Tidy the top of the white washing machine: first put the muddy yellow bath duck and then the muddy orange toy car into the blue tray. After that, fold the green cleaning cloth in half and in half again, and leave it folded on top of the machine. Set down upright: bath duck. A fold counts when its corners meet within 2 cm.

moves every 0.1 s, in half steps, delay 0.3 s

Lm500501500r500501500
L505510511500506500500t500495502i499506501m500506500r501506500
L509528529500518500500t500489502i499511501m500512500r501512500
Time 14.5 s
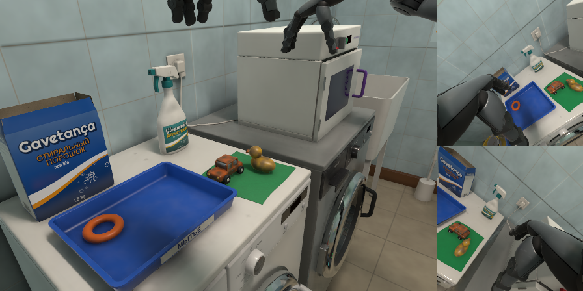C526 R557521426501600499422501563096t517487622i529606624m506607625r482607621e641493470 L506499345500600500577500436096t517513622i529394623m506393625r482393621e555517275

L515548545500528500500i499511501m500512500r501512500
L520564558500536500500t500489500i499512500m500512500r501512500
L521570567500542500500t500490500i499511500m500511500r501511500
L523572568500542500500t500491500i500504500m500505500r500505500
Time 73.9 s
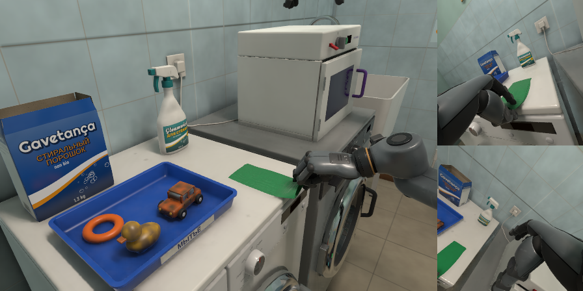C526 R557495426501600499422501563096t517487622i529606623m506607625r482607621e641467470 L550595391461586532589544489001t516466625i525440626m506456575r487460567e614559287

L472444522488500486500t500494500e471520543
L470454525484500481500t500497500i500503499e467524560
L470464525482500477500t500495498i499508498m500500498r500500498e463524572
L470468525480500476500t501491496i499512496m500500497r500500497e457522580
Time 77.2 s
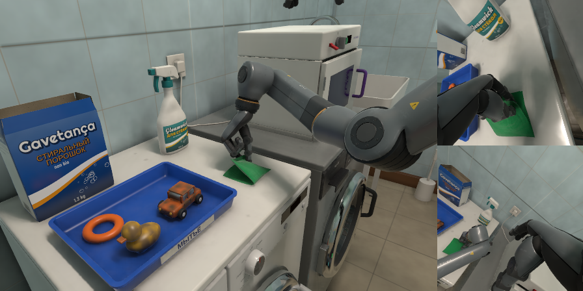C526 R557495426501600499422501563096t517487622i529606623m506607625r482607621e641467470 L517591418536589472591460490000t515458624i524443625m506455563r486457556e566548350

hold
L500500500500500500500
hold
hold
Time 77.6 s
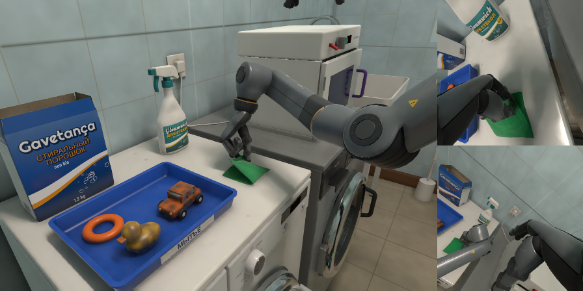C526 R557495426501600499422501563096t517487622i529606623m506607625r482607621e641467470 L517591418536589472591460490000t515458624i524443625m506455563r486457556e566548350

hold
L500500500500500500500
hold
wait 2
Lt503491497
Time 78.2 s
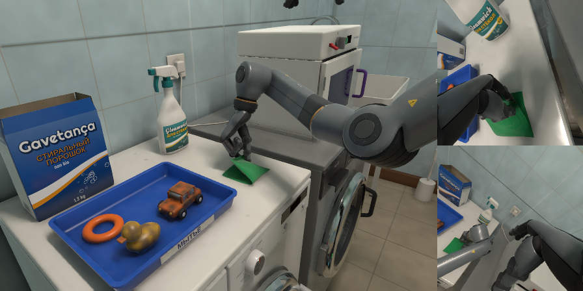C526 R557495426501600499422501563096t517487622i529606623m506607625r482607621e641467470 L517591418537589472591459490000t515458624i524443625m506455563r486457556e566548350

Lt503496499i500506498m500501503r500501503
Lt502504499i500500499m500502507r500502507
Lt502509500i500496500m500500508r500501507
Lt502510500i500495500m500499507r500500506
Lm500500505r500501505
Lt500503500
Lm500500502
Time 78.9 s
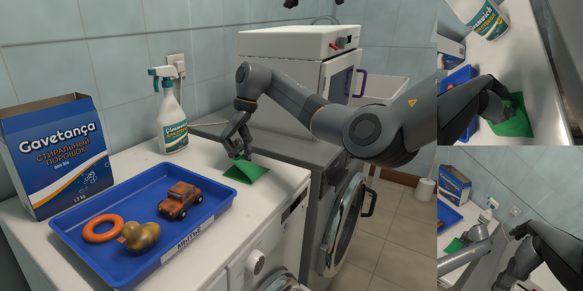C526 R557495426501600499422501563096t517487622i529606623m506607625r482607621e641467470 L517591418537589472591459490000t516461623i524443625m506457570r487459562e566548350

L500500500502500501500t500503500i500497500
L496502502506502509500t500508500i501492500
L494502505513504517500
L491502509518504523500
